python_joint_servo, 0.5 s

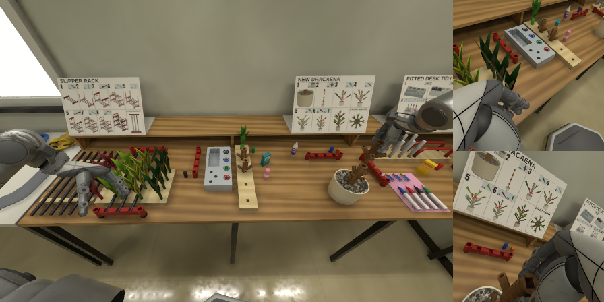R joints 74 79 -72 87 -108 57 -134, 696 -410 310, 1 0 -100, 97 -23 1, 20, tips 15 30 134, 26 68 136, 6 65 135, -11 46 60. L joints -20 60 34 131 102 -96 34, 319 427 254, -49 -50 -72, -87 18 46, 104, tips 9 10 133, 25 -112 135, 7 -113 135, -11 -113 131. Torso joints 748. Base. Camera 134 18 712, 71 16 -69, 22 -98 0
right.servo_j([1.291, 1.379, -1.260, 1.518, -1.879, 1.002, -2.346])
right.gripper.move(0.020)
right.move_thumb(0.015, 0.030, 0.134)
right.move_index(0.026, 0.068, 0.136)
right.move_middle(0.006, 0.065, 0.135)
right.move_ring(-0.011, 0.046, 0.060)
left.servo_j([-0.353, 1.055, 0.590, 2.288, 1.786, -1.683, 0.592])
left.gripper.move(0.104)
left.move_thumb(0.009, 0.010, 0.133)
left.move_index(0.025, -0.112, 0.135)
left.move_middle(0.007, -0.113, 0.135)
left.move_ring(-0.011, -0.113, 0.131)
torso.move(0.748)
base.move(0.000, 0.000, 0.000)

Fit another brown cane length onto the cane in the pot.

right.servo_j([1.279, 1.374, -1.264, 1.500, -1.895, 0.998, -2.321])
right.gripper.move(0.005)
right.move_thumb(0.014, 0.040, 0.132)
right.move_index(0.024, 0.060, 0.133)
right.move_middle(0.006, 0.062, 0.135)
right.move_ring(-0.011, 0.046, 0.061)
